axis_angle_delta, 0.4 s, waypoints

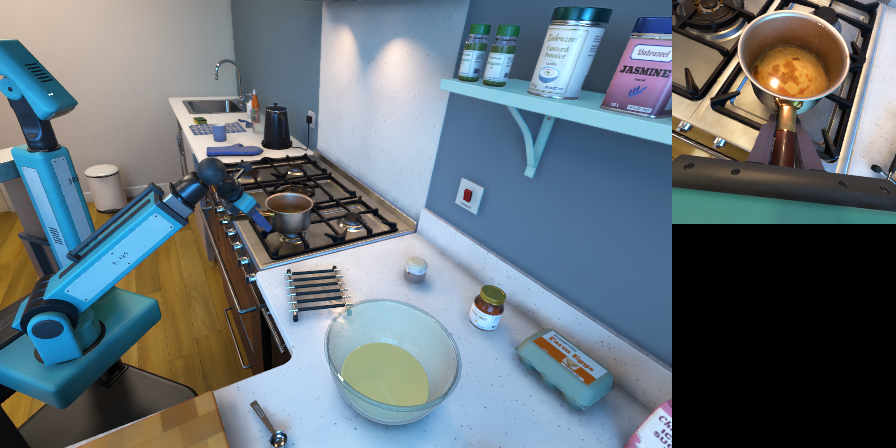R 433 427 61, 28 50 -82, 88 -48 0, 25. Camera 904 -424 627, -23 84 -50, 95 30 6

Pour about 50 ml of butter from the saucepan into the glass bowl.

position: 0.4 0.4 3.0; rotation: 1.00 -0.05 -0.01 0.3; gripper: 0.0
